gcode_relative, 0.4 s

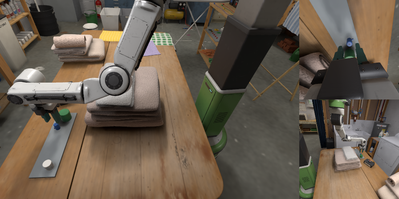R 805 98 83, 0 0 -100, 97 -26 0, 40. Base. Camera 464 635 693, -15 -71 -69, -99 16 5

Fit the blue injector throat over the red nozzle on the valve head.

G91 G1 X0.3 Y0.2 Z-7.1
